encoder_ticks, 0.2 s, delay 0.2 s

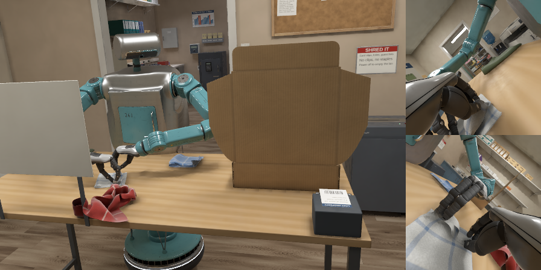R joints 74 17 -78 67 122 -56 -75, 505 47 26, -7 36 -93, -19 91 37, 7, tips 15 36 124, 21 57 125, 4 58 125. L joints 60 47 -74 110 108 -29 -52, 424 24 39, 4 -50 -86, -13 86 -50, 0, tips 15 -42 123, 21 -56 125, 4 -56 125. Torso joints 255. Base. Camera 1636 756 536, -93 -27 -27, -26 96 -7
2890,2245,1162,2810,3436,1413,1196,7,15,36,124,21,57,125,4,58,125,2727,2579,1201,3294,3282,1723,1456,0,15,-42,123,21,-56,125,4,-56,125,255,0,0,2048

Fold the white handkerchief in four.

2888,2245,1163,2809,3435,1413,1194,0,15,43,124,21,50,125,4,51,125,2727,2579,1201,3294,3282,1723,1456,0,16,-47,121,20,-50,122,4,-53,124,255,0,0,2048
